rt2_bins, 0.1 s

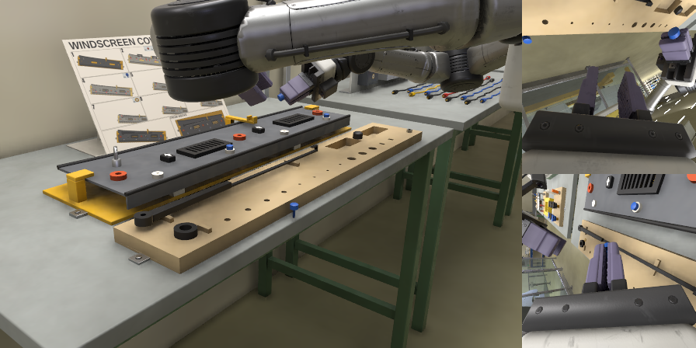R 524 81 148, 33 83 -45, 45 -55 -70, 3. L 483 220 179, -26 -62 -74, 34 -77 54, 28. Base. Camera -137 873 344, 64 -69 -34, -73 -69 2

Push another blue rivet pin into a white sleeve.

0 125 130 131 147 118 131 255 133 126 131 110 139 134 178 128 128 128
